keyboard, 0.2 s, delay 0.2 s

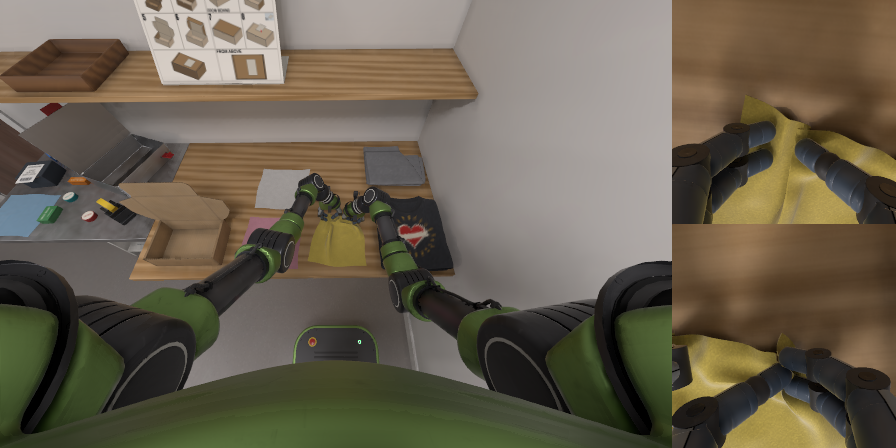R 76 868 520, 1 98 21, 100 -1 0, 0, tips 0 -3 141, 12 5 145, -12 6 145. L -31 878 541, -4 100 0, 100 4 1, 14, tips 0 17 145, 12 -15 147, -12 -15 147. Base. Head 0 60. Camera 896, 0 87 50, 100 0 0

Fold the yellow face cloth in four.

L> d2 x11 thumb 0 -2 0 index 0 4 0 middle 0 3 0
